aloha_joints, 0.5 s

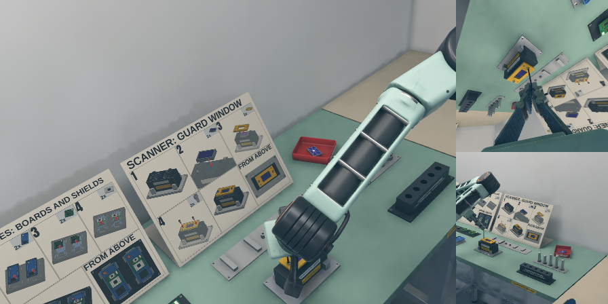R joints 32 54 89 130 87 -90 -51, 463 118 159, 54 -31 -79, 50 86 1, 3. Torso joints 364. Camera 27 461 793, 71 -41 -57, -59 -79 -16
[0.561, 0.941, 1.558, 2.275, 1.518, -1.564, -0.887, 0.02, 0.364]

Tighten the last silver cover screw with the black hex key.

[0.540, 0.943, 1.536, 2.270, 1.516, -1.568, -0.860, 0.00, 0.364]
